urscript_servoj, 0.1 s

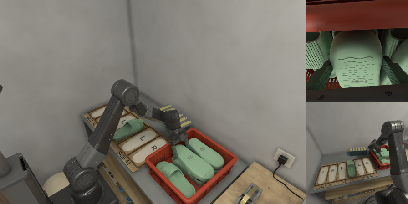R joints -2 50 82 -35 58 -68, 609 -142 112, -5 -48 -87, 100 0 -6, 90. Torso joints 486. Base. Camera -20 -688 1034, 51 65 -56, 78 -63 -3
servoj([-0.0334, 0.8752, 1.4290, -0.6042, 1.0047, -1.1822])
rq_move(47)
set_torso([0.486])
set_base([0.000, 0.000, 0.0000])

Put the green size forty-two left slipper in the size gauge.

servoj([-0.0055, 0.8122, 1.4221, -0.5546, 1.0091, -1.2518])
rq_move(51)
set_base([0.000, 0.000, -0.0002])
